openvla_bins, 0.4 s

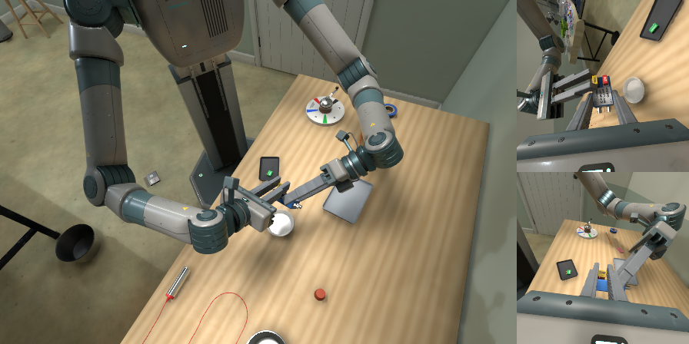R 61 33 726, 61 -33 72, 77 43 -46, 19. L 88 74 733, -79 49 36, 47 10 88, 44. Camera 819, -9 -53 -84

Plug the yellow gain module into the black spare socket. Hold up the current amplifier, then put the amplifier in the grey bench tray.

127 130 129 127 126 127 0 128 128 128 128 128 128 68
